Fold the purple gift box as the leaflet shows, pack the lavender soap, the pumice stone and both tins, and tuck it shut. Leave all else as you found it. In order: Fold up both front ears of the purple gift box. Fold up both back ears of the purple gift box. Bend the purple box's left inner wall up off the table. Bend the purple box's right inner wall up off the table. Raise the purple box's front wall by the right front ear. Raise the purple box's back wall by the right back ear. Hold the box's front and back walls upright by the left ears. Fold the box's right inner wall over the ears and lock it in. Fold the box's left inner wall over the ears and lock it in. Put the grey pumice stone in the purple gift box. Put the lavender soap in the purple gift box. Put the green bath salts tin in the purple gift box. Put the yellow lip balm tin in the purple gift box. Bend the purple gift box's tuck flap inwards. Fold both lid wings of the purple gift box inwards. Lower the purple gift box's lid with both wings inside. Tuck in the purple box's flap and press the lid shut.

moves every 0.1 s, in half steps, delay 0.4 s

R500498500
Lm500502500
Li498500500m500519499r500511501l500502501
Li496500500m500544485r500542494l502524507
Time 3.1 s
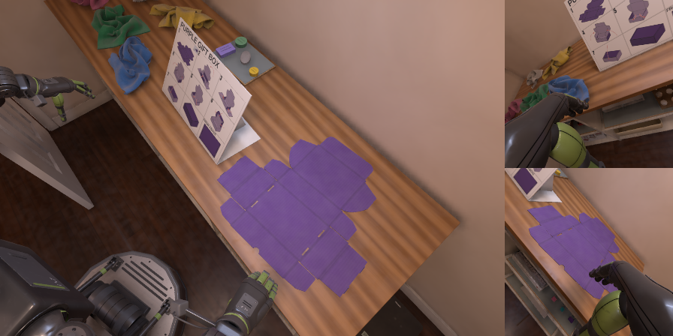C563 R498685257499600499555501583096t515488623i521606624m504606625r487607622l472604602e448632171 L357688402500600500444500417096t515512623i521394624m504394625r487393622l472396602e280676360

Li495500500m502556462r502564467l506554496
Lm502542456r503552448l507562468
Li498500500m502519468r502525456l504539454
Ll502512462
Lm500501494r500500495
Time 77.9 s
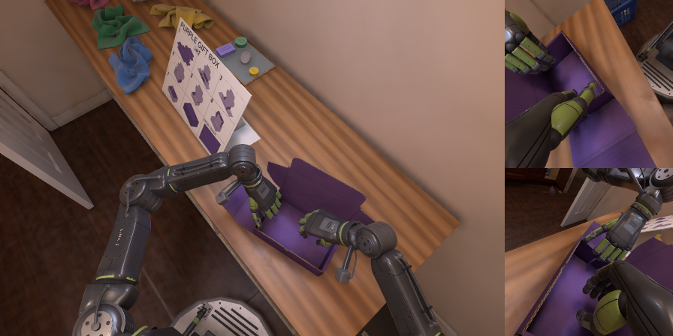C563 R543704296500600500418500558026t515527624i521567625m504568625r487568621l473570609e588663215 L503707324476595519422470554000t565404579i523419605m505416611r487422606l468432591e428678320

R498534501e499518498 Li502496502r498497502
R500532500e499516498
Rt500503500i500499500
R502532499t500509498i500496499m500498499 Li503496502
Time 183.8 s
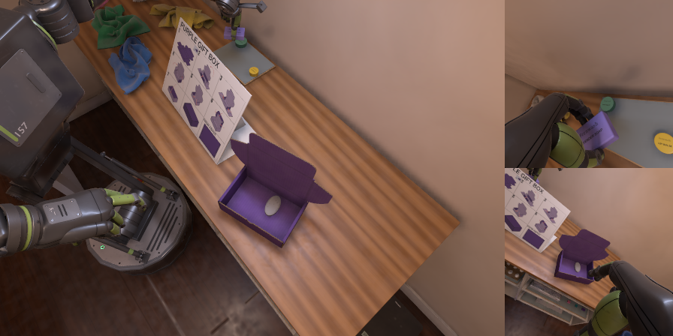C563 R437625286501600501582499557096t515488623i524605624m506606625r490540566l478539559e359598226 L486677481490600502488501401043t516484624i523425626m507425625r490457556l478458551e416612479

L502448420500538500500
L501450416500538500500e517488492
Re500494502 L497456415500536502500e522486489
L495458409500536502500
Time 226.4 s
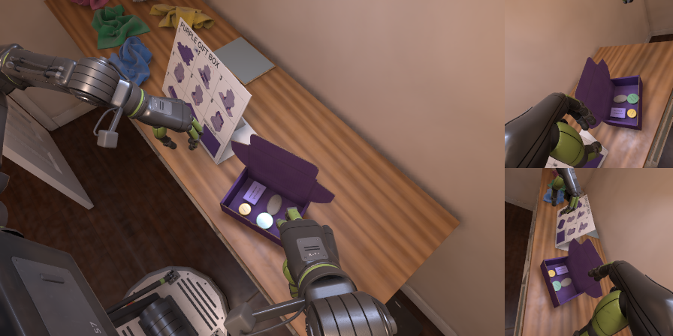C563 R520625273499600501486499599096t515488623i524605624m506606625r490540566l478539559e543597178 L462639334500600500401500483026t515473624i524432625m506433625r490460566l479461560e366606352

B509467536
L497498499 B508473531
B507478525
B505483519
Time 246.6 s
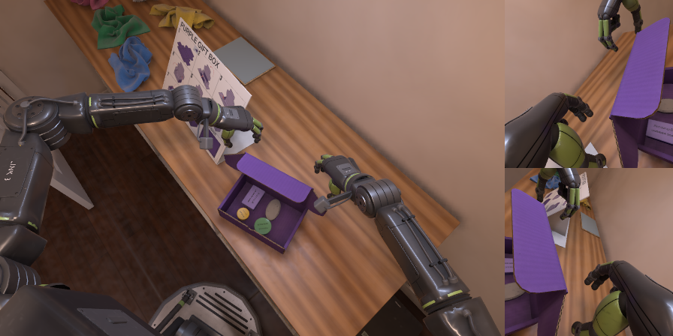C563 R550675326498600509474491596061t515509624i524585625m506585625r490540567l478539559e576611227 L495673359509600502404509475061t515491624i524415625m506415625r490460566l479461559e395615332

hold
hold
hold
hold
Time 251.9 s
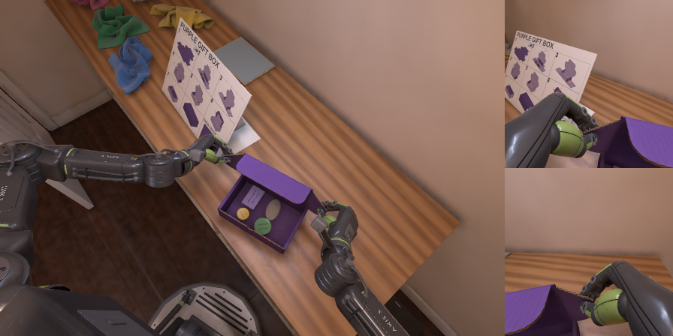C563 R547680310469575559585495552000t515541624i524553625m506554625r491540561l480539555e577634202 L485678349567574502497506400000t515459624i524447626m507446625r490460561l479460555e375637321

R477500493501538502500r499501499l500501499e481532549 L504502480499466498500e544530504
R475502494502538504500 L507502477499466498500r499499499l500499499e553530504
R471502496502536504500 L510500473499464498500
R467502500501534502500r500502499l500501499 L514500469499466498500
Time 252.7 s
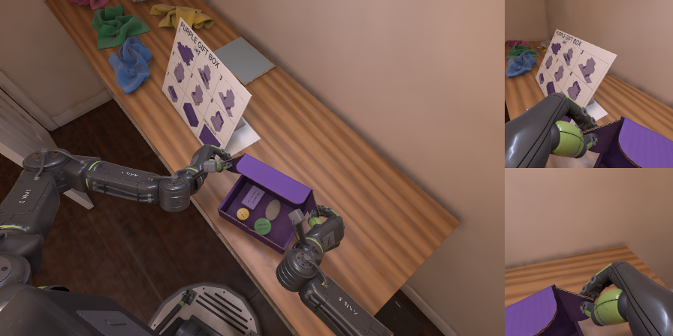C563 R543680308493573568599496515000t515541624i524553625m506554625r490541557l479540552e571644215 L485678344563573525532504405000t515459624i524447626m507446625r490459557l479459552e388647322

R482504500500488500500t498499500i500499500m500503501r500499500 L507504481500514500500t499500500i500501500m500498501l500501501
R487504495498482501500t498498499i500501499m501506501l500499500e513488485 L501504484498518501500t498502499i500499499m501494501r500501500e480488505
R488504493497478499500t498501499i500498499m500503501e518484481 L500504485499520503500t498499499i500502499m500497501
R490504493499476498500t498500499i499499499m500503500e519484475 L501504488501524502500t498500499i499502499m500497500
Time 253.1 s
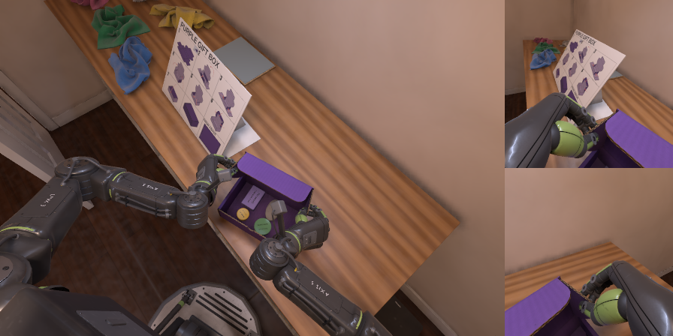C563 R536680309504573569600496498000t517540624i524556626m506551624r490543556l478541551e564651225 L489678339559573535548503412000t517460624i524444627m506448624r490457556l478458551e401653320

R491502495499472498500t498495500i499504499m500506500r500500501l501500501 L499502489501528502500t498504500i499497499m500494500r500500501l501500501
R490500498497468499500t497491499i499506498m500508500r500498503l501500503 L500500491501532502500t497509499i499493498m500492500r500502503
R492500497497466499500t498493500i499504498m500506501r500499506l501499503 L503500492501534502500i499497497m500495500r500501506l501501505
R496500497499466498500t499492500i499504499m500506501r500499504l501499506 L501498493501536502500t498508500i499496497m500494501r500501504l500501504
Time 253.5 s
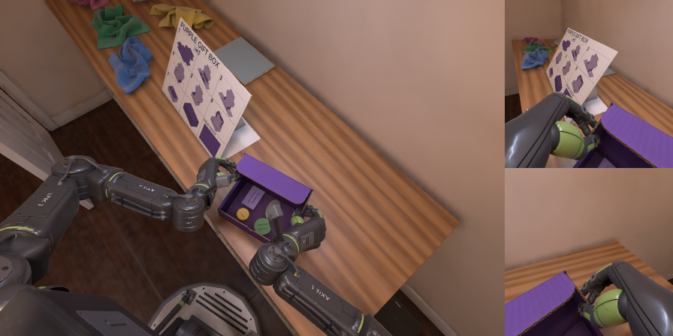C563 R534681308497573568600496508005t517537624i525559626m506556625r490542556l478541551e566649223 L489679336562573529539504408006t517463624i525440627m507444625r490459556l478459551e397652321

R498498496499466498500i499503499m500506501r500500503 L497498495501536502500t500505501i499498498m500494501r500500503
R498498496499464498500t500497500i499503499r500500502e521464466 L496498497501534502500r500500502l500500502e460464503
R499498498499466498500t501497500i500503499m500504500r500500502l500500502 L497498499501534502500t501503500i500500499m500496500r500500502
R501498497499466498500i500501500r500500502 L497498499501534502500i501502500r500500502
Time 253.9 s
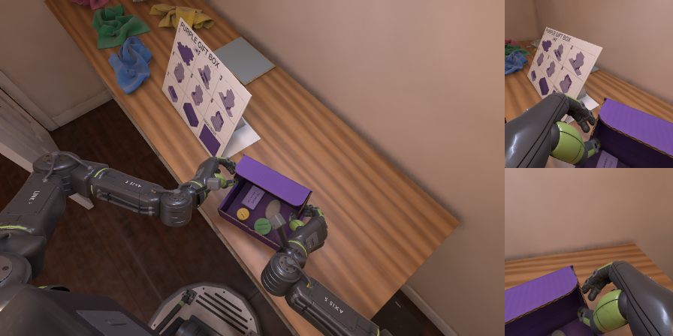C563 R532681307482574565594495532021t515529624i524568625m506563625r490540560l478540554e572644213 L489680335566574514515505401022t515471624i524431625m507437624r490460561l479460554e386646321

R502498495499466498500t500493500i501505500m500507500r500500502 L495498498501534502500t500507500i501497500m500493500r500500502l500500502
R512496488499464498500t500492500i501507500m500508500r500500502l500500501 L485496505501536502500t500508500i501495500m500492500r500500502
R523494483499464498500i501507500r500500502 L475494512501536502500t500507500i501494500r500500502
R528494480499464498500 L469492514501536502500l501500501
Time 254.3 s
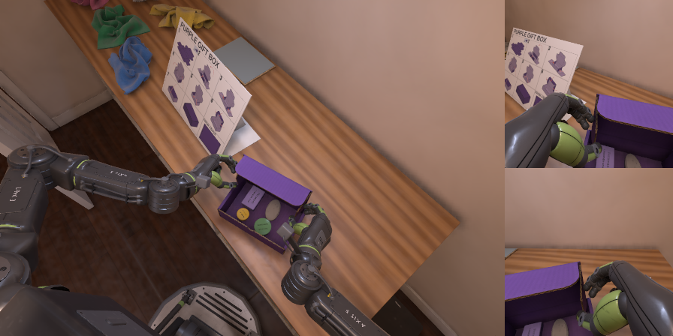C563 R532681307467575558583494555031t515525624i523573624m506569626r490540563l479539559e576637206 L489680334566575498489506401032t515475624i523426624m507431625r490460563l478460557e378639322

R528492480498464496500t500494500i501505500m500506499 L467492515501536502500t500506500i501495501m500495500
R525490484497466495500t500492500i500507500m500508499e511444486 L473490517504534503500t500508500i500492500m500492500l501501501e483440506
R524490489498466492500i500507500m500507500e511438499 L478490519507534506500i500492500
R522488501498470486500i500503500 L490488520512530507500i500498500
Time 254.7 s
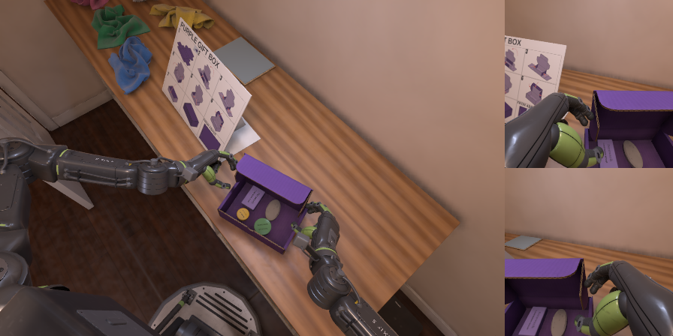C563 R535681303454576546566494575047t515517624i523581624m506577626r490540566l478539560e579628197 L485680335562576481464506407046t515483624i524420624m507423625r490460566l478460559e369630321

R521488508499472478500i500498501 L498488523518528511500i500502501
R515490513497474475500i500496501 L503490521520526515500
R514488516497476475500 L506488522522524514500
R514488516498476472500 L507488519522524514500i500501500
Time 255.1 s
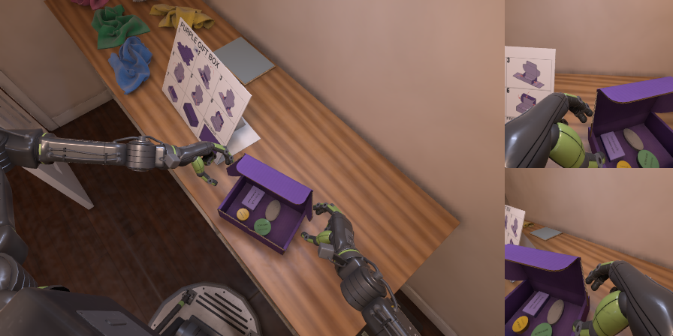C563 R540680300448579533544492589062t515510624i524589625m506585625r490540566l478539560e581616196 L479678339553579469441508419062t515490624i524412625m507416625r490460566l479461560e368617323

R514488516498476472500e490438549 L508488521522524514500
R511490515496476473500e486438551 L508488521522524514500e527482510
R511490515496476473500e481436553 L507490519525524515500
R514488516498476472500e476440553 L506492517525524515500
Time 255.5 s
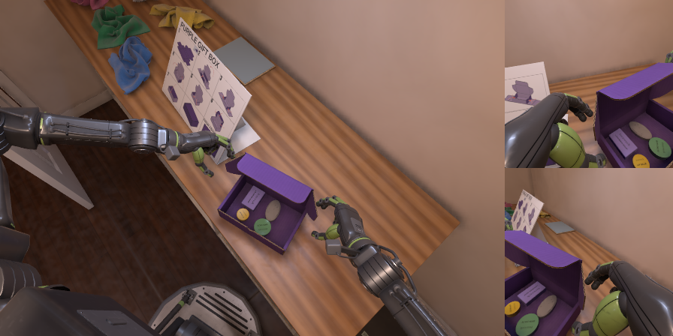C563 R545678303458588522525487596061t515509624i524585625m506585625r490540566l478539560e581603205 L480676344539588473426513433061t515491624i524415626m507415625r490460566l479461560e375607327

R514490516499478474500e485468534 L507490519522524514500
R513490514499478474500e499506512 L508490516522524514500
R509490515497476475500e505526506 L512488516522524514500
R501492522497476475500e500524520 L523490511522522514500
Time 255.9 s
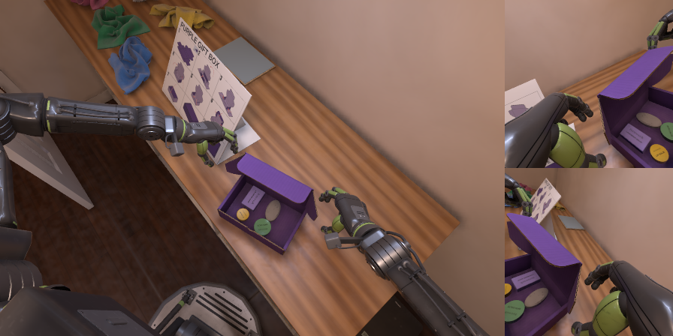C563 R549676306473595514504486599061t515509624i524585625m506585625r490540566l478539560e577590216 L481675349525595483414514450061t515491624i524415625m507415625r490460566l479461560e380603328

R490494531498480477500e495516531 L534492506518518511500
R474496539500488485500e492518539 L546496494511512506500
R461498538e492524539 L550498485
R471498522e494516525 L533500485
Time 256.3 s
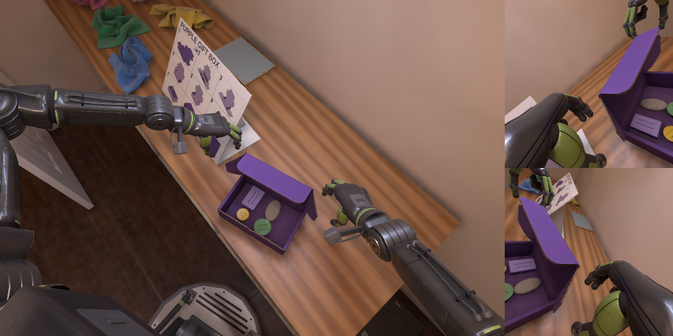C563 R552675311490599510485489598061t515509624i524585625m506585625r490540566l478539560e577592219 L483673354513599496406511469061t515491624i524415625m507415625r490460566l479461560e386601330

R489498505e498508510
hold
hold
hold
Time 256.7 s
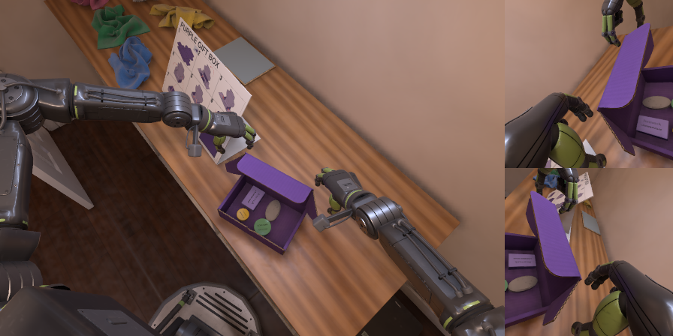C563 R548675318498600508476492597061t515509624i524585625m506585625r490540566l478539560e575595225 L491673354509600502403509477061t515491624i524415625m507415625r490460566l479461560e394600332

hold
R482504491e502510499 L503504479
R465508486500502500500e504518498 L509508458
R456506487 L516506453500502500500
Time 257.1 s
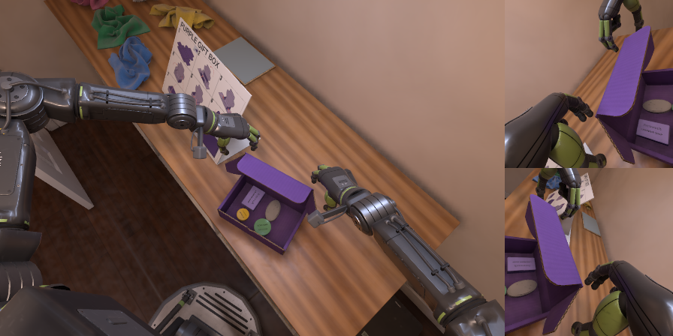C563 R547675319498600509476491597061t515509624i524585625m506585625r490540566l478539560e575596225 L493673353509600502403509476061t515491624i524415625m507415625r490460566l479461560e395599332

R455500494 L518502458
R453502500 L522502461
R457506502 L521504464
R463512495 L510512464
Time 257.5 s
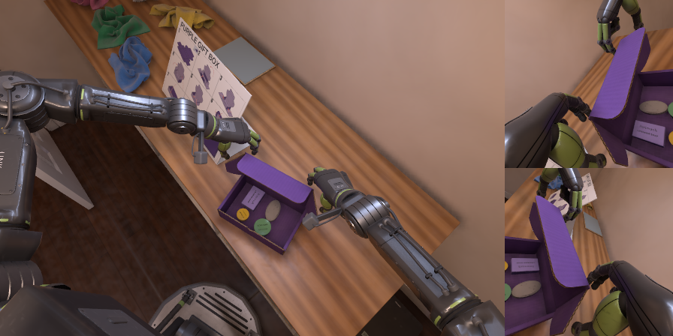C563 R543676317498600508477491597061t515509624i524585625m506585625r490540566l478539560e576598225 L494674349509600502403509476061t515491624i524415625m507415625r490460566l479461560e396599332

R470520483 L497520466t501497500
R477524475t502503501 L487524468
R483528473t502504501i501499500 L484528470t502496501
R484530470 L482530471
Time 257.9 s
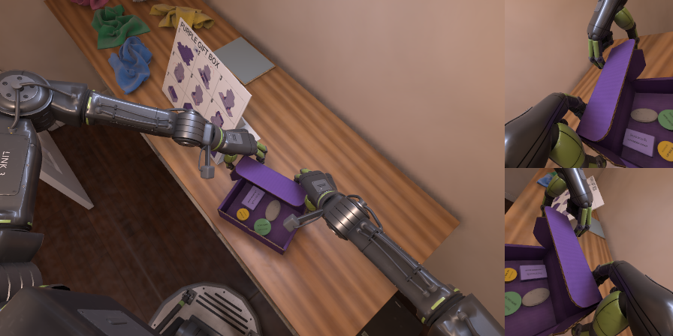C563 R533677317498600509477491597064t514507624i523585625m506585625r490540566l478539560e575601228 L498676340509600502403509477064t514493624i524415625m507415625r490460566l479461560e400600333

R484528475t501505500i500498500m500498500 L484528475t502496501
R490518483t501511499i500494500m500495499r500500498l501500498 L490518483t501497500m500501500
Rt501518499i499490500m500491499r500500497 Lt501492500i500505500m499504500r500500499l500500499
Rt501518499i500489500l501500497 L499500498501500502500t501485499i500508500m499507499r500500497l500500497
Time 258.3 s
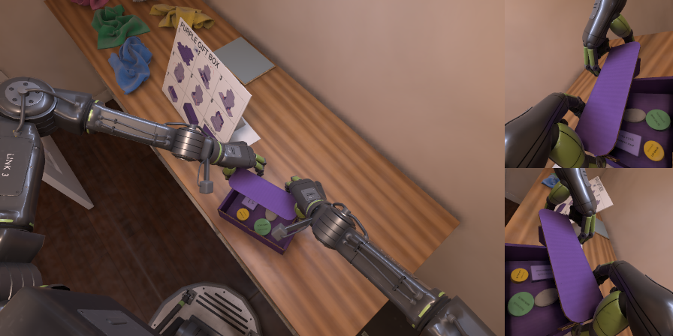C563 R529683312498600509477491597064t514507625i524586625m506585625r490540566l478539560e576607226 L496681334509600502403509477064t514493624i524414625m507415625r490460566l479461560e397606333

Rt501511499m500494500r500500497 L499498498t501479498i499512500m499509499
Rt500505499r500500497l501500497 Lt501487499i500508500m500505499r500500497l501500497
Rt500501499m500499500 Lt500492499i500510500m500505500r500500497l501499497
Rt499500500i500493500m500501500r500500497l500500498 Lt500497499r500500497
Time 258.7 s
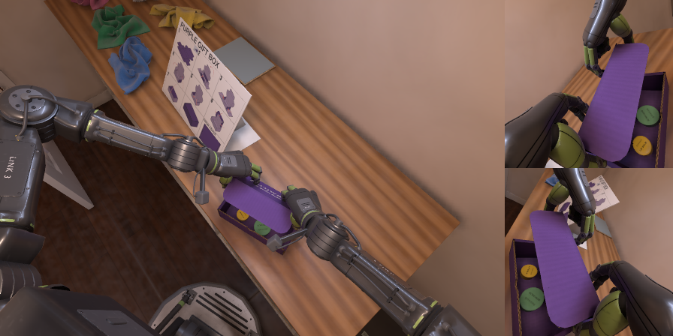C563 R527686310498600509477491597056t514512624i523586625m506580625r490540564l479539558e576609225 L494684331509600502403509477063t515492625i524414625m507416625r490460566l479461560e396608333

Rt499499500i500495500m500502500r499501498l500501498 Lt499499500i500508500m500501501r500500497l500500498
Rm500503500l499501499 Lt499500500i500506500r500499498l500499498
Rt500501500r500501501l500500501 Lt499500500m500498500
Rt501501500i500497500r500500502 Li500504500r499498500l500499500
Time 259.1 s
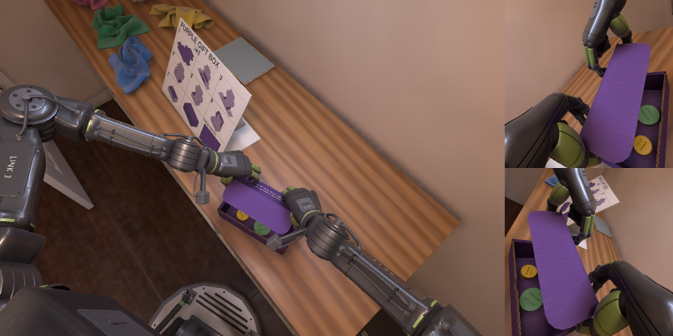C563 R527686310498600509477491597046t515517624i524583626m506575625r491540561l480539555e576609225 L494684331509600502403509477046t515482624i524417625m506424624r490460562l479461556e396608333

Rt501501500m500501501r500500503l501499502 Lt501499500m500498500r499499502l500500502
Rl500500502
Rr500500502l500500502 Lt501499500i500503499r500500503l500501503
Rr500500502
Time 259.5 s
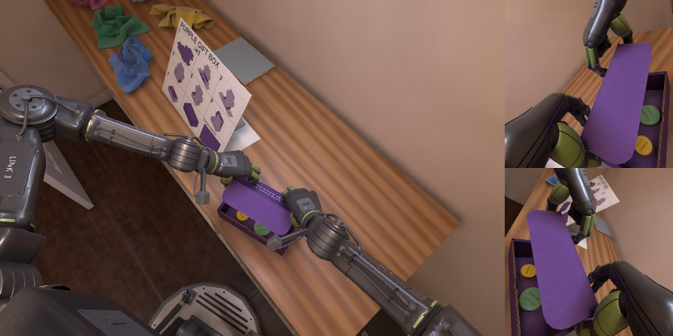C563 R527686309498600509477491597051t514514624i524582626m506577625r490541559l478540554e576609225 L494684331509600502403509477048t514485624i524419626m506425625r491460559l479460553e396608333

hold
Rl501500501 Lt502498500i500503500r500500501l501500501
R496500497t502502500r500500501 L498500496
R493508490 L492508488r500501501
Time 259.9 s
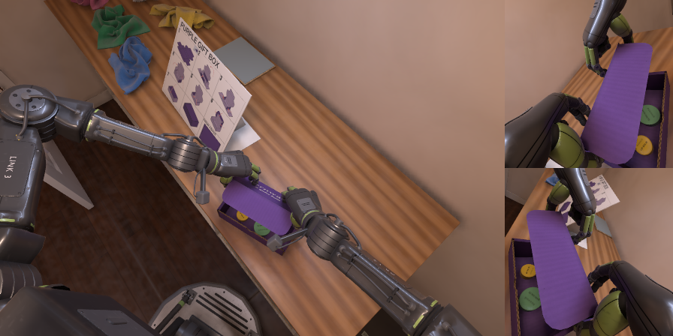C563 R527686310498600509477491597053t514512624i524582626m506579625r490541562l478540557e576609225 L494684331509600502403509477051t514487624i524419626m506424625r490459562l478460556e396608333

R486518480 L486518480
R486524475 L483524477r500500501l500500501
R487524477t501502500i500498500 L483524482
R498520486507490501500t500501500i500499500 L474516497e483506497
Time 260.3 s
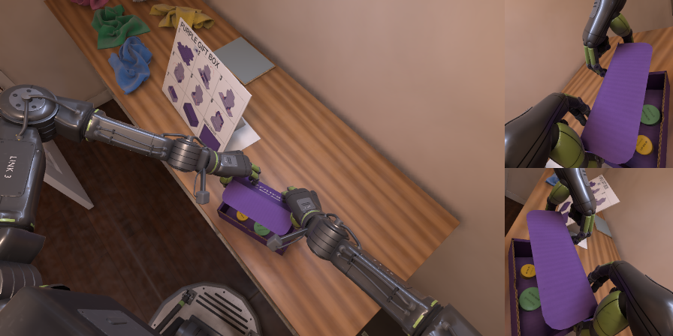C563 R527686309498600509477491597053t514512624i524582626m506579626r490541564l479540558e576609225 L494685331508600502403509477051t514488624i524419625m506423625r490459563l479460557e396608333

R507514492516476506500t500499500i500501500m500501500 L464502512e471484496
R513512494521472508500t500497500i500503500m500504500 L466472518
R511510495526476508500t500499500i500501500m500502500 L479442512t500504500i500497500m500496500
R506512493529486511500t500497500i500502500m500503500 L497424495499494503500t500505500i500495500m500494500
